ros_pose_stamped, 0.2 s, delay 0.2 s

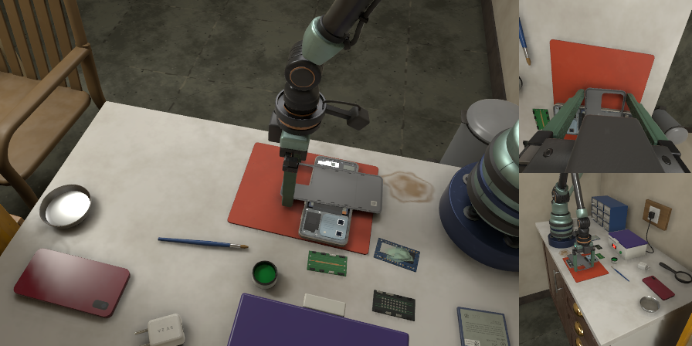R 240 -227 17, 0 0 -100, -68 -73 0, 80. Camera 504 103 582, -31 -52 -80, -86 51 0
pose: {position: {x: 0.2403, y: -0.2274, z: 0.0166}, orientation: {x: 0.931, y: -0.366, z: 0.001, w: 0.000}}
gripper: {position: 0.0795}

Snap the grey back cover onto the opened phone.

pose: {position: {x: 0.2439, y: -0.2305, z: 0.0179}, orientation: {x: 0.922, y: -0.363, z: -0.126, w: -0.051}}
